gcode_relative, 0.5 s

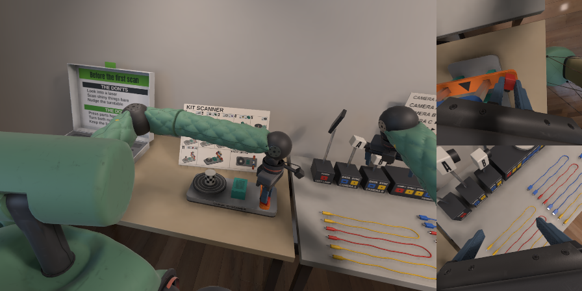R 653 -711 255, 32 -35 -88, -53 -84 14, 110. L 545 -330 119, 0 0 -100, -91 41 0, 21. Base. Camera -105 -267 679, 85 16 -50, 21 -98 6

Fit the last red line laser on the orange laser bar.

T2 G91 G1 X0.1 Y0.5 Z2.3 A0.0 B0.0 C0.0 S36.0
